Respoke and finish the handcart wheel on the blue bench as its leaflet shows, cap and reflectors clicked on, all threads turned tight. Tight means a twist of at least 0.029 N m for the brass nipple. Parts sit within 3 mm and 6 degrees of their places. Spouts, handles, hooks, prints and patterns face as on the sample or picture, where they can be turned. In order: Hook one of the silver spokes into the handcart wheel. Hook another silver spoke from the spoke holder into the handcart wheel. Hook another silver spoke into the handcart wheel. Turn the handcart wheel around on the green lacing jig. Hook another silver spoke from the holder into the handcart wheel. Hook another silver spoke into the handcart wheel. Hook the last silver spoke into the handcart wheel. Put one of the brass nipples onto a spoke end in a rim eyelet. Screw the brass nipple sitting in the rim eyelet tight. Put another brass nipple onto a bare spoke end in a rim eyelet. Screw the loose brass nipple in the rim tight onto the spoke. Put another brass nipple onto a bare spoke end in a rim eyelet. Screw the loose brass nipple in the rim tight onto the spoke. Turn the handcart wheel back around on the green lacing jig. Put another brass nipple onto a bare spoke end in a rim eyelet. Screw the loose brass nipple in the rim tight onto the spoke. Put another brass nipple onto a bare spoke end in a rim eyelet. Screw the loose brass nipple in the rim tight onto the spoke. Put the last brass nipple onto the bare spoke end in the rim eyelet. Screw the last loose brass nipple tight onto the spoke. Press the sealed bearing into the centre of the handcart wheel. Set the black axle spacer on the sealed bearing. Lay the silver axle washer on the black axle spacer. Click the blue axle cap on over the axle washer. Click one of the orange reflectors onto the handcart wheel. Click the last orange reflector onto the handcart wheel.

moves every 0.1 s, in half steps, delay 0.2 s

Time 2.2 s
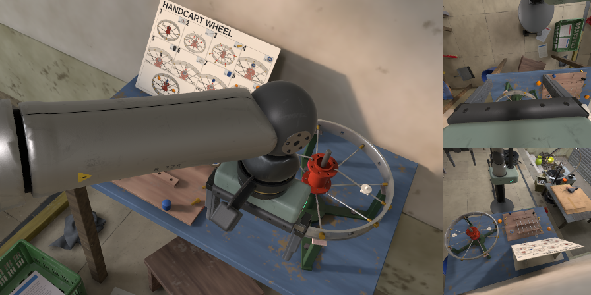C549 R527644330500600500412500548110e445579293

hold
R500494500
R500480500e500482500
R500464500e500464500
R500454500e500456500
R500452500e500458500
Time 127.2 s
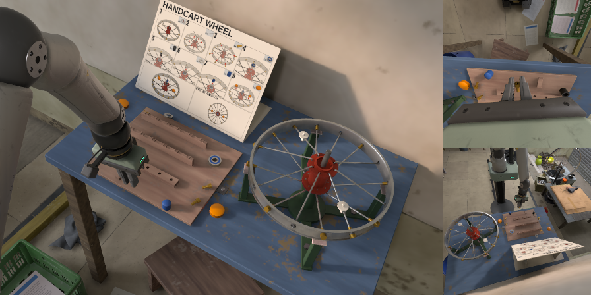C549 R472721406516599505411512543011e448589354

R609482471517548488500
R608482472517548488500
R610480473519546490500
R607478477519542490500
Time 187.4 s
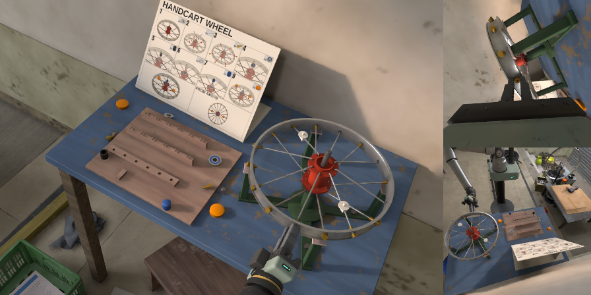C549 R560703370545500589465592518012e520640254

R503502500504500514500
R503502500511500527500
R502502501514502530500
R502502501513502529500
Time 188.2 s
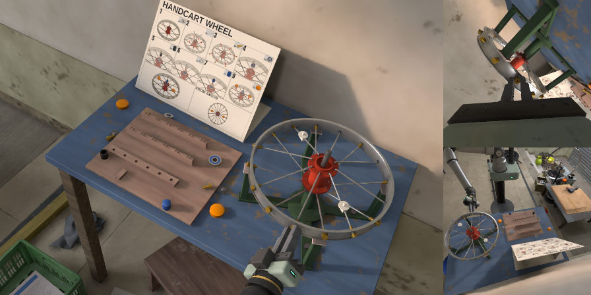C549 R560703370546500589444577529012e519643251

hold
hold
hold
R498500493
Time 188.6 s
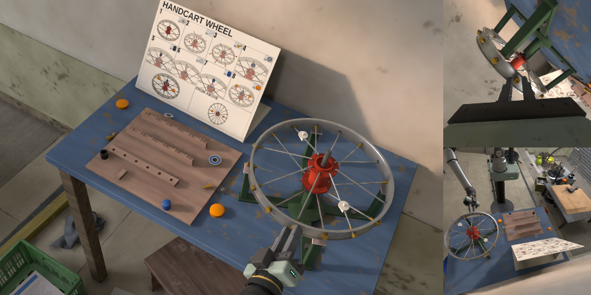C549 R560703370546500589443577529019e519643251

R494500485497498497500
R489498476489496491500
R484496469478492482505
R484494469466486469500
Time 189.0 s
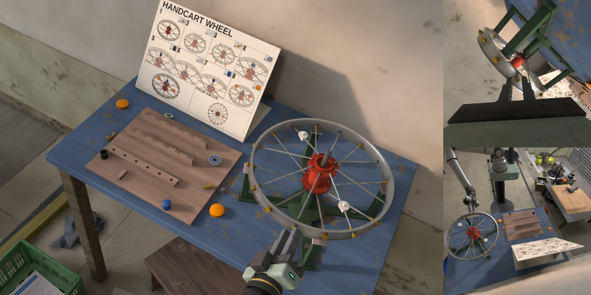C549 R559703368545501589444579527019e519642250

R484494472453478456500
R491492480445470447500
R496492489440464441500e470398543
R501490498441460436500
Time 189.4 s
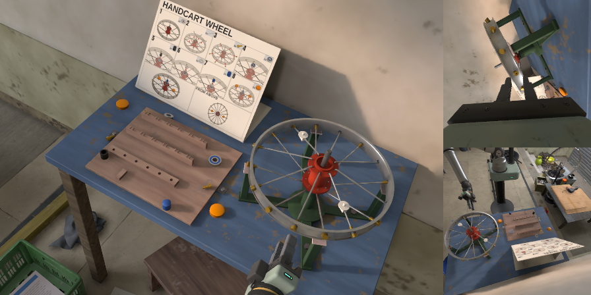C549 R555702361535518592466594494024e514626250

R503488500445456434500
R506488502450450435500
R509488505452446435500
R509488508454442436500
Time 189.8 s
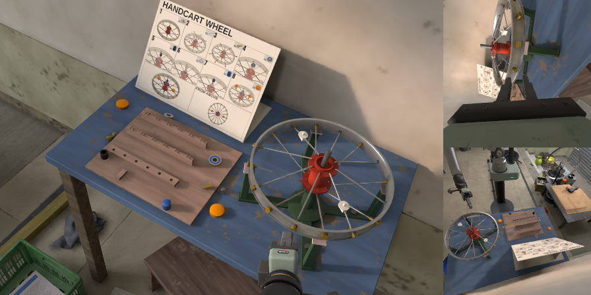C549 R556699360522545587521584451024e508606262

R508488506455438438500
R509488508460432439500
R511486509462430443500
R512488510462428446500
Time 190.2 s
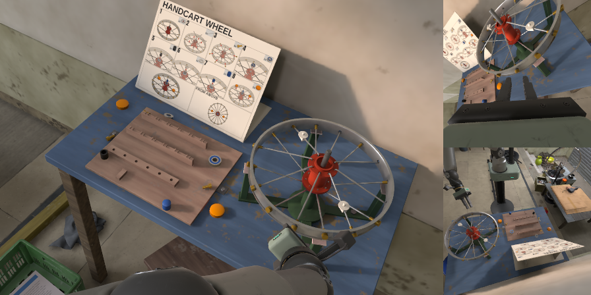C549 R558697362511566574578541452024e502593278

R512488510462424448500
R514490509463422454500
R514490509462420458500
R514490509462418464500
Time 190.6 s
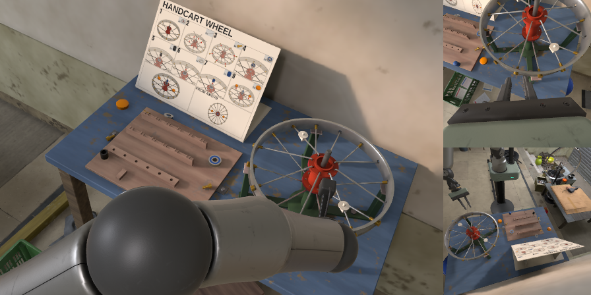C549 R561694364504583556600495500024e498588293

R515490510461418468500e501512550
R515494510459418474500e506520549
R515498507460420480500e511524553
R515502507465430486500
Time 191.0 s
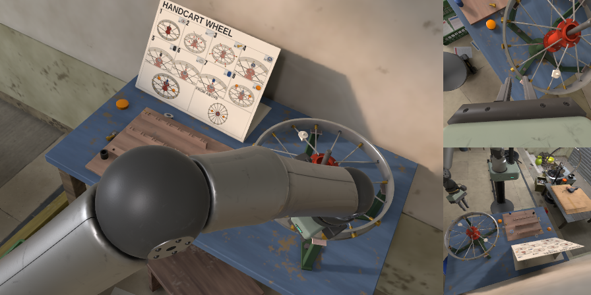C549 R564691366500595530575480563024e498589305

R513504506469444493500
R509506505478462495500
R505506504487476497500
R502504501493488499500
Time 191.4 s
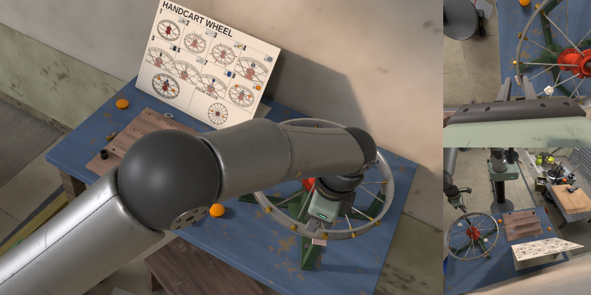C549 R567692367499600504535496594024e500595316

hold
hold
hold
R502510501
R502522501
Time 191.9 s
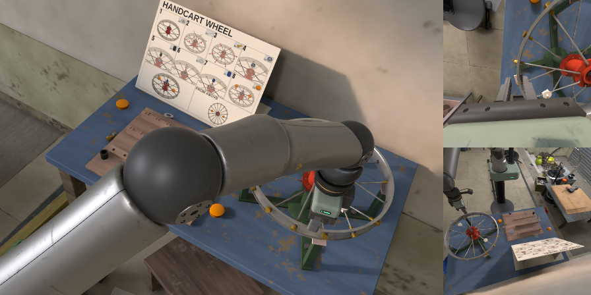C549 R568692368500600500527500596024e501597319

R502528501
R500528500
R500522500
R500514500
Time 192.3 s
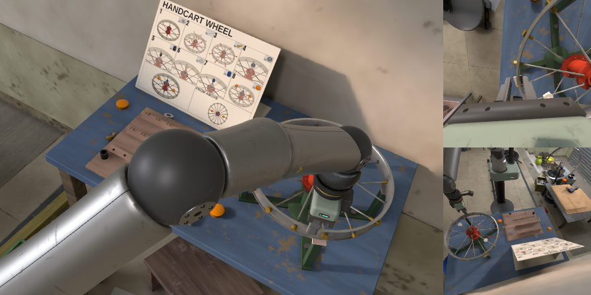C549 R568696368500600500527500596024e502598320

hold
hold
R499500502500502500476
hold
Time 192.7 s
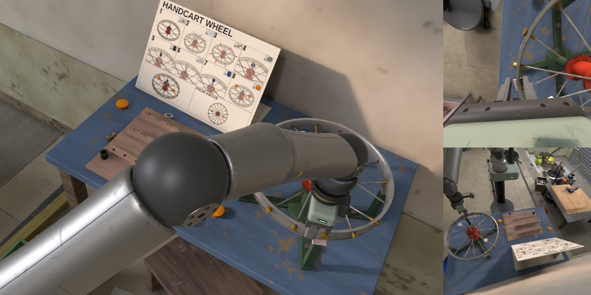C549 R568700368500600500527500596024e503600320

R500500497500500500500
hold
hold
hold
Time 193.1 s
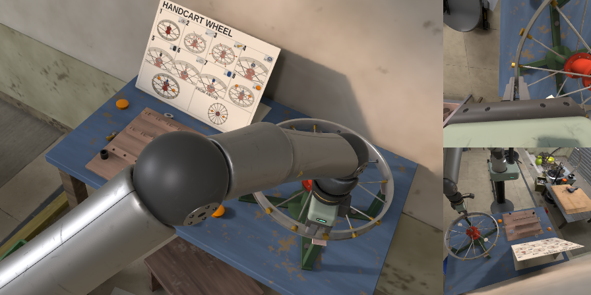C549 R568700368500600500530500595007e503600320

R487500503499500502500
R478500505499508502500
R463500511499518502500
R456500516499524502500
R454500519499526502500
